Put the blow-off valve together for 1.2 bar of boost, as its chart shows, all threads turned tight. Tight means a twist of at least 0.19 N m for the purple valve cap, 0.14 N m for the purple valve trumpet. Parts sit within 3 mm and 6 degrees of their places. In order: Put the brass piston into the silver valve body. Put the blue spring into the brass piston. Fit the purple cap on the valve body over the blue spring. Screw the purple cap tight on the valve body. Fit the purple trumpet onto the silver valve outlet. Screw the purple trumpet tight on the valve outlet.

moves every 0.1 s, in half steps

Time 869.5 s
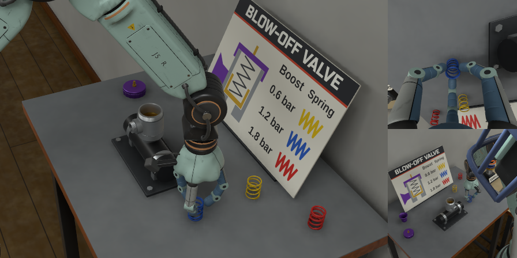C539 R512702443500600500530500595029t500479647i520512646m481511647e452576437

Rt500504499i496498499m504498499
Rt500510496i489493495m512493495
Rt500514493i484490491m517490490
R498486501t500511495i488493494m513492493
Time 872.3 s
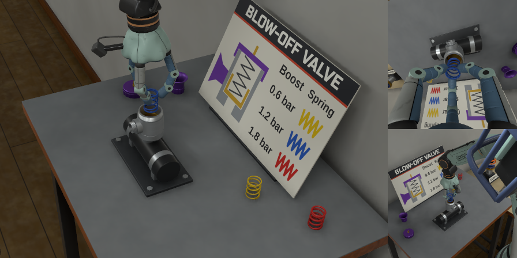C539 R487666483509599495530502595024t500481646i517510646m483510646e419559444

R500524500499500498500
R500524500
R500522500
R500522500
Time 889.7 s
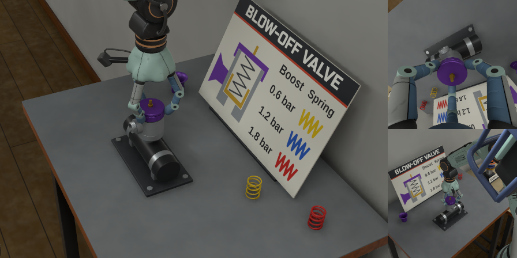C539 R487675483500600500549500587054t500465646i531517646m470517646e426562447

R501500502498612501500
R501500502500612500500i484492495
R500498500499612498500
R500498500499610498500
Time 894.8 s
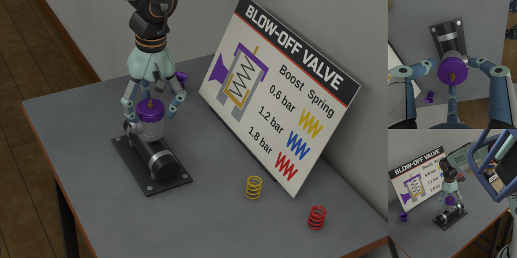C539 R487675483499600499401500517070t500457646i537521647m463521646e426562447

R500500500502396499500
R500500500502436501500
hold
R500500500500496500500
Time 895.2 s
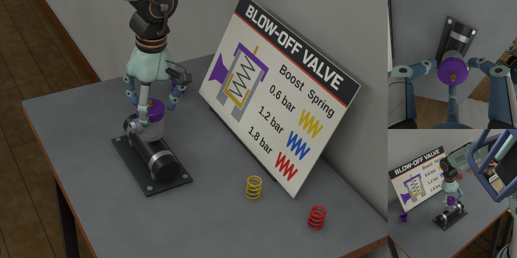C539 R487675483499600500405499468070t500457646i537521647m463521646e426562447

hold
Rt500504500i495498500m504497500
hold
Rt500504500
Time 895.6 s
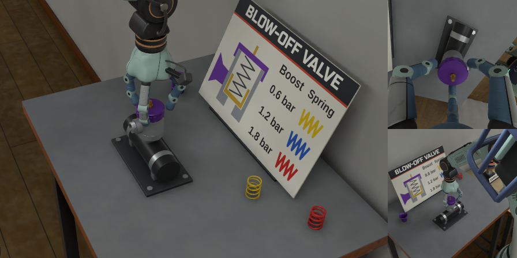C539 R487675483499600500405499467064t500460646i534520647m466520646e426562447

Rt500504500i496497500m504498500
Rt500504500i496497500m504498500
Rt500504500i500499500
R500500500500506500500t500504499i493496498m506497498
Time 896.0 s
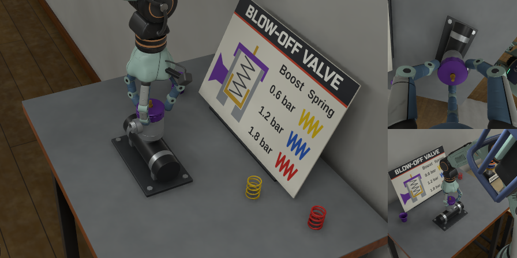C539 R487675483499600500405499467058t500464646i532519647m469518646e426562447

R500500500498544501500t500513496i480489492m518490493
R500500500498588501500t500522492i470483486m528484487
R500500500499608498500t500521493i472485487m526484488
R500498500499612498500t500519494i473486489m524486490
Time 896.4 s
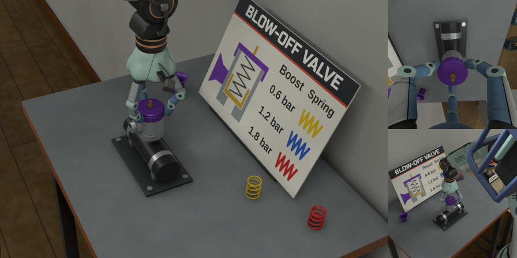C539 R487675483499600500401499510054t500465646i531517646m471517646e426562447

R500498500498612501500t500517494i475487490m522487491
R500500500498612501500t500517495i476488491m521488492
R500500500499612498500t500516495i477488491m520489492
R498498501499612498500t500515495i478489491
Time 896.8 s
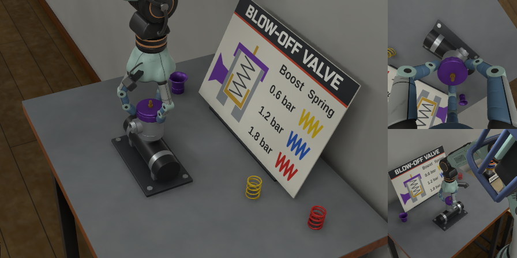C539 R487675483500600500450500587054t500465646i531517646m470517646e426562447

R498498501500612500500i478489492m519489493
R498500501498612501500i479489492m519490493
R498500501498612501500
R498500501500610500500
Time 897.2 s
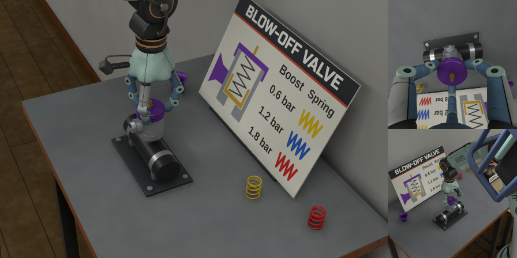C539 R487676483500600499530501595054t500465646i530517646m470516646e426562447

R498498501500612500500t500516495i479489492m520489492
R499498502498612501500
R499500502498612501500
R499500502499614498500
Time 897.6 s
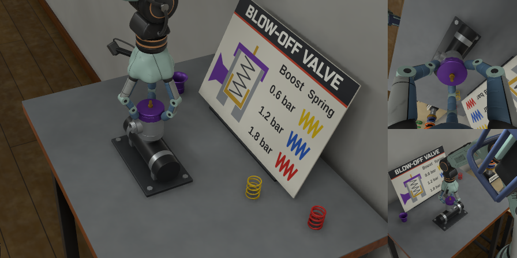C539 R487676483499600499591501541054t500465646i530517646m469516646e427562447

R499498502499612498500
R499498502500612500500
R499500502500612500500
R501500502500612500500t500515495i481488492m521490492
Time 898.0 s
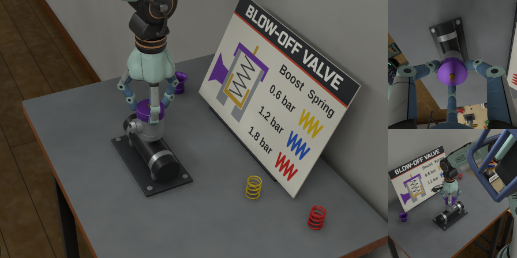C539 R487676483500600500595500469054t500465646i530518646m469516646e426562447

R501498502498610501500
R501498502498612501500
R501500502499612498500
R501500502499612498500
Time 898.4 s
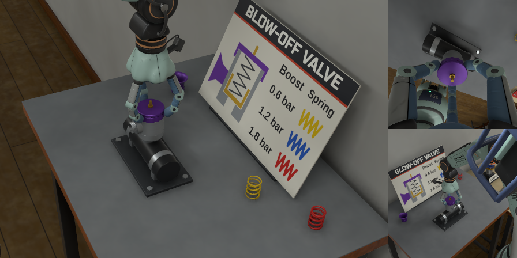C539 R487676483500600499531500405054t500465646i530517646m470517646e426562447

R501498502500612500500
R501500502500610500500
R501500502498610499500
R501498502498604499500
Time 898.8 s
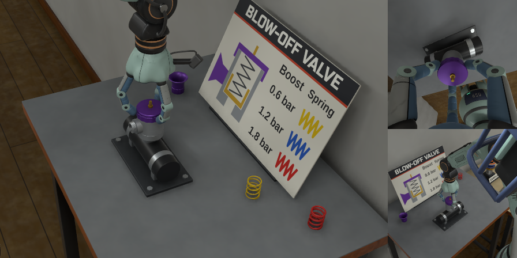C539 R487676483500600499450499413054t500465646i531517646m470517646e426562447

R501498502500566500500
Rt500515495i478488492
hold
hold
Rt500508498i488493497m511494497
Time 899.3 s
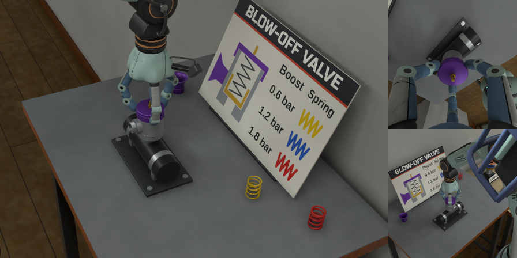C539 R487676483499600500427499431054t500466646i531518646m470518646e426562447

Rt500499500i500499500m501500500
Rt500498500i502501500m498501500
R500500500500492500500t500496500i503502500m497502500
R500500500500454500500t500494500i504503500m494503500
R500500500500412500500i504502500
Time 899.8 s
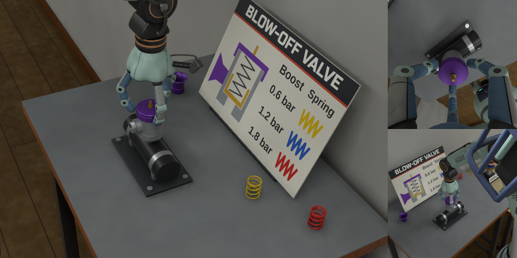C539 R487676483500600499446499416065t500460646i535520647m466520646e426562447

R500500500501392502500t500496501
R500500500502388501500i501501500
R502500499502388501500
R499500498500390500500
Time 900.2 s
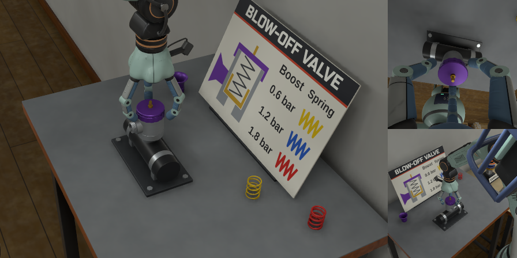C539 R487675483499600499526500403070t500457647i537521647m464522646e427562447

R500502500500388500500
R500500500502388501500
R500500500502388501500
R500500500500390500500
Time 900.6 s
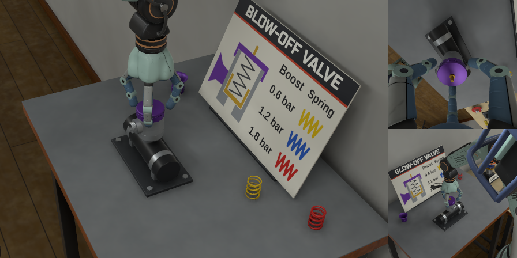C539 R487676483499600500584500445070t500457647i537521647m464522646e426562447

R500500500500390500500
R500500500501390502500
R500500500501388502500
R500500500501388502500
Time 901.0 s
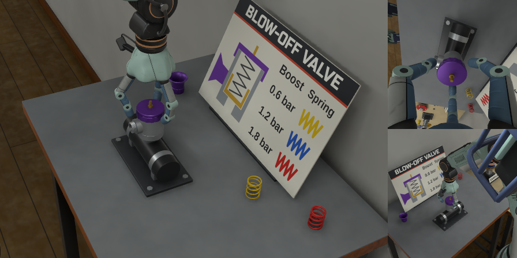C539 R487676483499600499594501535070t500457647i537521647m464522646e426562447

R500500500502390501500
R500500500502388499500
R500500500500388500500
R500500500500388500500
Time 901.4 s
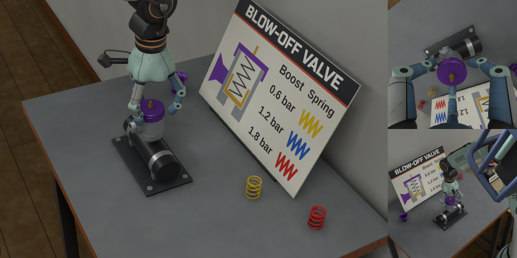C539 R487676483500600499537501593070t500457647i537521647m464522646e426562447

R500500500501390502500
R500500500501390502500
R500500500500388500500
R500500500502388499500
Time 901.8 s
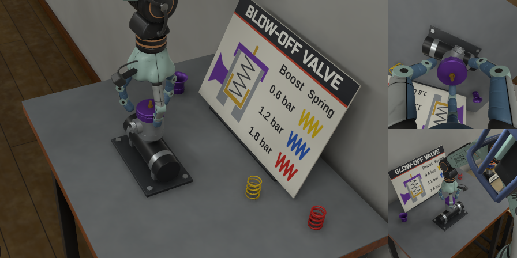C539 R487676483500600499456501590070t500457647i537521647m464522646e426562447

R500500500502388501500
R500500500501390502500
R500500500500390500500
R500500500502388499500
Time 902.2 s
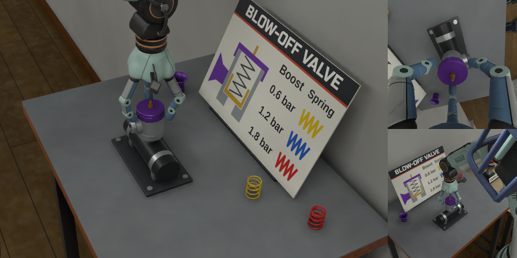C539 R487676483499600499407500538070t500457647i537521647m464522646e427562447

R500500500502388499500
R500500500500396500500
R500500500500436500500
R500500500500478500500
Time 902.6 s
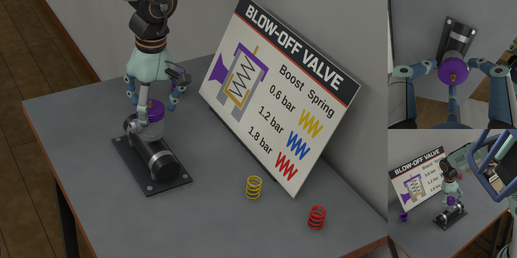C539 R487676483500600500405500469070t500457647i537521647m464522646e426562447

hold
hold
R500500500500500500500t500505500i496497500m504497500
hold
Rt500505500i496497500
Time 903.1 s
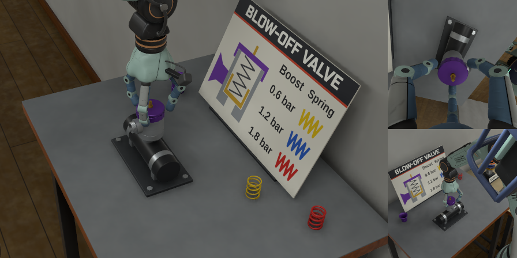C539 R487676483500600499405500468066t500459647i535520647m465520646e426562447

Rt500505500i496498500m504498500
R500500500500498500500t500504500i496498500m504498500
R500500500500504500500t500506498i492496498m507496498
R500500500500540500500t500513496i482490494m516491495
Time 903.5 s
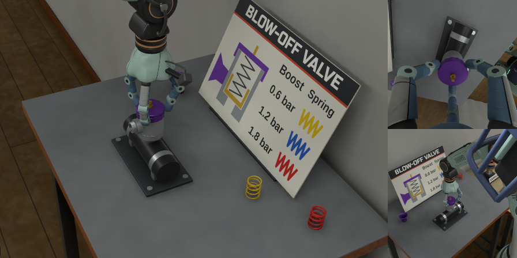C539 R487676483500600499405500469057t500464647i532518647m469518646e426562447

R500500500500576500500t500520493i475486489m524486490
R498500501500594500500t500518494i476487490m521487491
R498500501500598500500t500516495i478489492m519488493
R500498500498598501500t500515496i480490493m517489494
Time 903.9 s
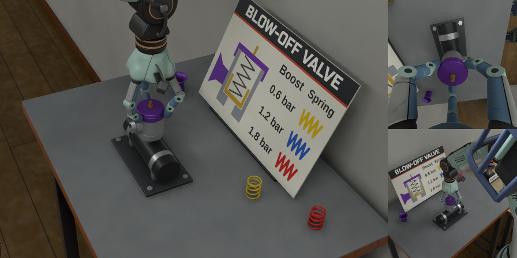C539 R487676483500600500405500532054t500465646i531517646m470517646e426562447

R499498502498598501500t500514495i481491493m516490494
R499500502498598499500t500513496i482491494
R500500500499596498500i482492494m515491495
R500500500500596500500
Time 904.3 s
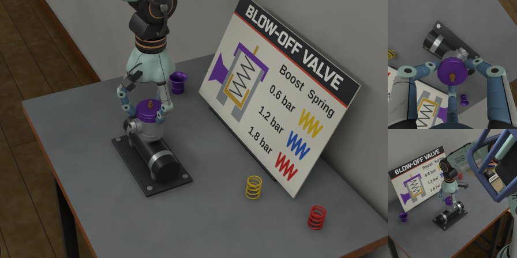C539 R487676483500600499451501587054t500465646i531517646m470517646e426562447

R499500502500596500500
R499500502500586500500
R498498501500576500500i480495494m513489495
R498498501498572501500
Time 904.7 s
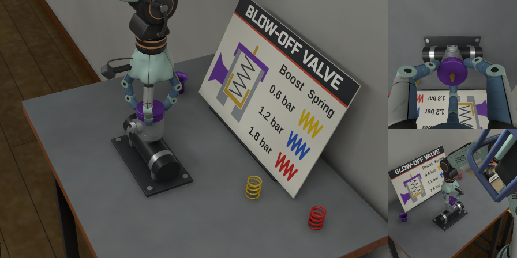C539 R487676483500600500512500599054t500465646i533513646m472521646e426562447

R499500502498566501500i479499494m511485495
R501500502500542500500i480501495m508480495
Rt500513496i482503496m505477495
R502500499500506500500i482505496m504475495
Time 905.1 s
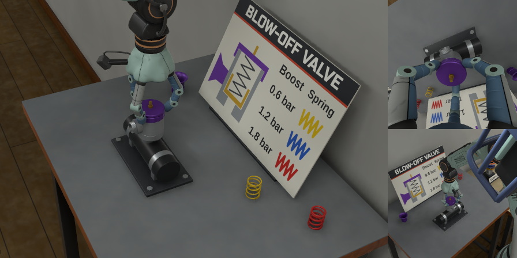C539 R487676483499600499541501591054t500464646i531512646m473523646e426562447

hold
Rt500514496i480505495m509479494
Rt500511497i486500497m510488496
Rt500504499i495501499m503495499
Rt500499500i501500500m499501500
